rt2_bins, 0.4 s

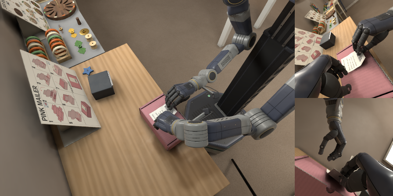R 487 -23 102, 81 8 -58, 58 6 81, 0, tips 15 41 124, 21 52 125, 4 51 126, -13 47 122, -28 49 109. L 554 56 124, 0 0 -100, -18 98 0, 24, tips 16 -27 124, 21 -66 125, 4 -66 125, -12 -67 122, -28 -69 110. Base. Camera 728 247 832, -21 -44 -87, -87 50 -5

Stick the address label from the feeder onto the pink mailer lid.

0 128 128 128 128 128 128 255 128 128 128 128 128 128 128 128 128 129 126 128 128 128 128 132 89 116 128 128 128 191 128 128 128 128 128 128 128 128 128 128 128 128 128 128 128 128 128 128
